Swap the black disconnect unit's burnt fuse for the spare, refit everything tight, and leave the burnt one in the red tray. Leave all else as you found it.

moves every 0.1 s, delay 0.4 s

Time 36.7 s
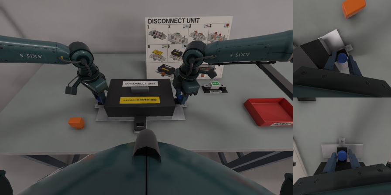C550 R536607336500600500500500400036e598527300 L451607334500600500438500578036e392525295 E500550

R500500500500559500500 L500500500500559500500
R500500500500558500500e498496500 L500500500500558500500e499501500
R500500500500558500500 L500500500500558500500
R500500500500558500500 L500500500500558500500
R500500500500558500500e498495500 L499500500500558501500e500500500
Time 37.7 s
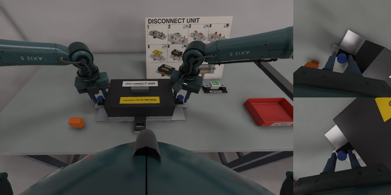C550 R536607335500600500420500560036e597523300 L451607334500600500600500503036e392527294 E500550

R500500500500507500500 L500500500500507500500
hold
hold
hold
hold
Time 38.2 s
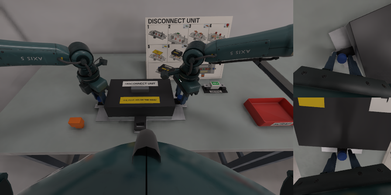C550 R536607335500600500473500596033e596523300 L451607334500600500581500442034e391528294 E500550

R500500500500487500500 L500500500500487500500
R500500500500463500500e500500500 L500500500500463500500
R500500500500446500500 L500500500500446500500
R500500500500442500500 L500500500500442500500e502496501
R500500500500442500500 L500500500500442500500
R500500500500442500500 L500500500500442499500
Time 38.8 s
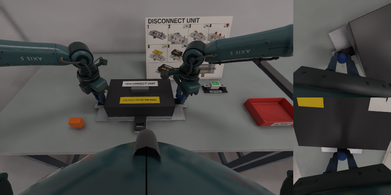C550 R536607335500600500467500594026e597523300 L451607334500600500585500447026e391528294 E500550

R500500500500441500500e501502500 L501500500500441499500e501497500
R500499500500441500500 L501500500500441500500
R500499500500441500500 L501500500500441500500
R500499500500442500500 L501500500501442499500
R500499500500441500500e500501500 L501500500501441500500e501496500
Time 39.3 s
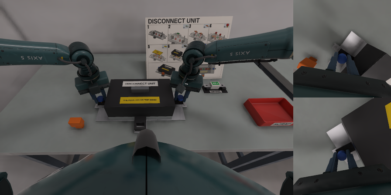C550 R536607335500600500401500517026e597525300 L451607334500600500588500548026e392527294 E500550

R500499500500441500500 L501500500500441500500
R500500500500441500500 L501500501501441499500
R500499500500441500500 L501500501501442500500e501496500
R501499500500441500500e500500500 L501500501501441500500
R501499500500442500500 L501500501501441500500
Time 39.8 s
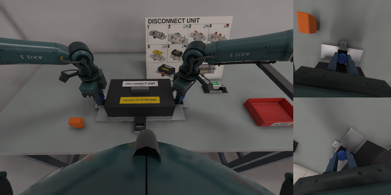C550 R536607335500600501451500413026e598527300 L451607334500600499484501599026e392525295 E500550

R500499500500442499500 L501500501501442500500
R500499500500441499500 L501500501501442500500e501497500
R500499501500442500500 L501500501501442500500
R500499501500441500500e500500500 L500500501501441500500e503494501
R500499501500441500500 L500500501500442500500
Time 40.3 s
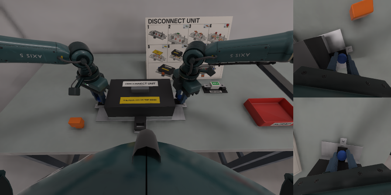C550 R536607335500600500547501412026e599528300 L451607334500600499408501540026e393524295 E500550

R500499501500441500500 L500500501500441500500
R500499501500450500500 L500500501500450500500
R500499501500467500500e499497500 L500500501500467500500
R500499501500483500500 L500500501500482500500e503496501
hold
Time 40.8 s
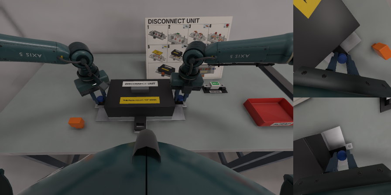C550 R536607335500600500599500514026e599530300 L451607334501600500431500428026e393522295 E500550

R500500501500499500500
hold
hold
R500500501500500500510 L500500501500500500510
hold
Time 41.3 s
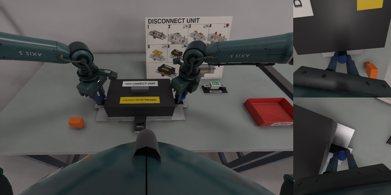C550 R536607335500600500584500554026e599529300 L451607334501600500468500405026e394521295 E500550

R500500500 L500500500
hold
R500500499500513500500 L500500499500514500500
R500500499500537500500 L500500500500537500500
R500500500500553500500 L500500500500553500500
R500500500500558500500 L500500500500557501500
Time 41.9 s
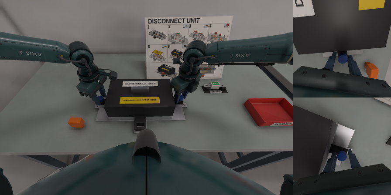C550 R536607336500600500584500555036e599529300 L451607334501600500469500405036e394521295 E500550

R500500500500558500500e498497501 L500500500500558500500e500501500
R500500500500558500500 L500500500500558500500
R500500500500559500500 L499500500500559500500
R500500500500558500500 L500500500500558500500
R500500500500558500500e498496500 L500500500500558500500e499501500
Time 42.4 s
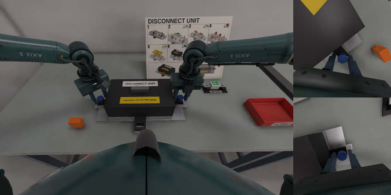C550 R536606335500600500599500488036e599529300 L451607334500600500415500448036e393523295 E500550

R500500500500559500500 L500500500500559500500
R500500500500559500500 L500500500500559500500
R500500500500559500500 L499501500500559500500
R500500500500559500500e498495500 L500500500500559500500e499501500
R500500500500559500500 L500500500500559500500
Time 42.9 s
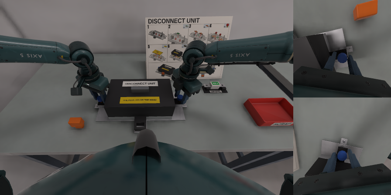C550 R536606335500600500534500406036e598528300 L451607334500600500415500553036e393524295 E500550

R500500500501559500500 L501500500500559500500
R500501500500558500500 L500500500500558500500
R500500500500559500500e498495500 L500500500500559500500e500500500
R500500500500559500500 L500500500500559500500
R500499500500558500500 L500500500500558501500
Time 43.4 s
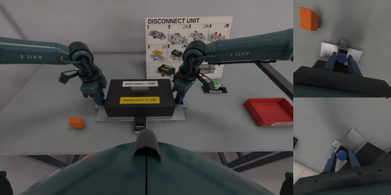C550 R536607336500600500430500429036e598526300 L451607334500600500511500599036e392526295 E500550

R500500500500559500500 L500500500500559501500
R500500500500558500500e497495500 L500500500499558500500e500501501
R500500500500558500500 L500500500499558500500
R500500500500550500500 L500500500500550500500
R500500500500533500500 L500500500500533500500
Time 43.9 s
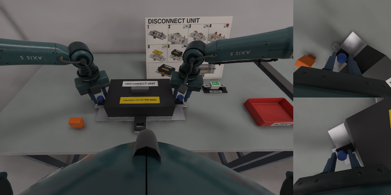C550 R536606335500600500405500531036e597525300 L451607334500600500594500535036e392527294 E500550

R500500500500517500481 L500500500500517500481
hold
R500500500500501500500 L500500500500501500500
hold
hold
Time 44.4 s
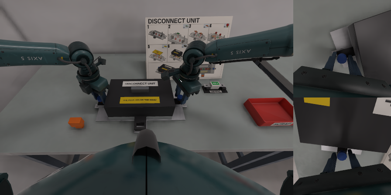C550 R536606335500600500468500595036e597523300 L451607334500600500584500445036e391528294 E500550

hold
R500500500500487500500 L500500500500487500500e502496501
R500500500500464500500 L500500500500465500500
R500500500500449500500 L500500500500449500500
R500500500500444500500e500501500 L500500500500444500500
R500500500500443500500 L500500500500443500500e501496500
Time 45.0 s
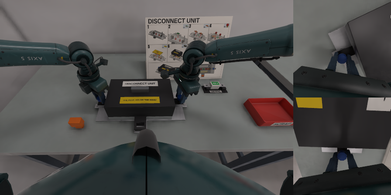C550 R536606335500600500474500597026e597523300 L451607334500600500581500441026e391528294 E500550

R500500500500444500500 L500500500500444500500
R500500500500444500500 L501500500500443500500
R500500500500443500500 L501500500500443500500
R500500500500443500500e501501500 L501500500500444500500e501496500
R500500500500443500500 L501500500500443500500
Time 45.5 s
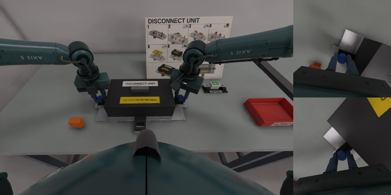C550 R536606336500600500409500540026e597524300 L451606334500600500597500525026e392527294 E500550

R500500500500444500500 L501500500500444500500
R500500500500444500500 L501500500500443500500e502497501
R500500500500444500500 L501500500501444500500
R501500500500443500500e500500500 L501500501501443500500
R501500500500443500500 L501500501500443500500
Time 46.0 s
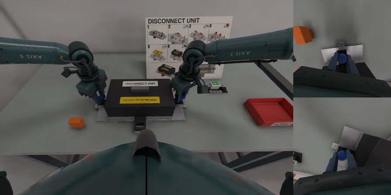C550 R536606336500600500421500439026e598526300 L451607334500600500524500597026e392526294 E500550

R501500500500443500500 L501500501500444500500e502496501
R501500500500443500500 L501500501501443500500
R500500500500444500500 L501500501501443500500
R500500501500444500500 L501500501500444500500e503495501
R500500501500443500500 L501500501500443500500
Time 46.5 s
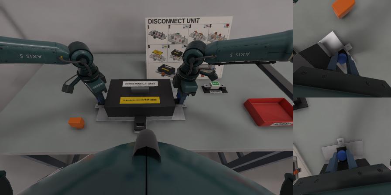C550 R536607335500600500516500401026e599527300 L451607334500600499426501567026e392525295 E500550

R500500501500443500500e500500500 L500500501500444500500
R500500501500443500500 L500500501500443500500
R500500501500444500500 L500500501500443500500
R500500501500443500500e500500500 L500500501500443500500e503495501
R500500501500451500500 L500500501500452500500
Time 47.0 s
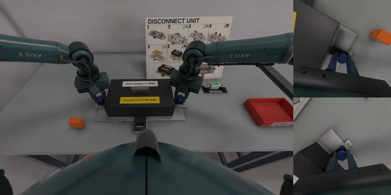C550 R536606335500600500594500466026e599529300 L451607334500600500405500467026e393523295 E500550

R500500501500468500500 L500500501500468500500
R500499500500484500500 L500499500500484500500
R500497500 L500497500500494500500
R500496500500499500500 L500496500
R500497500 L500497500
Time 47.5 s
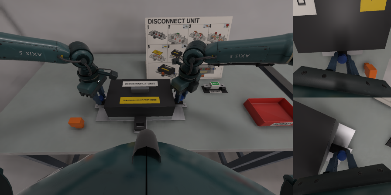C550 R536606335500600500577500564026e599530300 L451607334500600500479500402026e394521295 E500550

R500498500 L500498500500500500500
hold
hold
hold
R502495500500503500500 L498495499500504500500
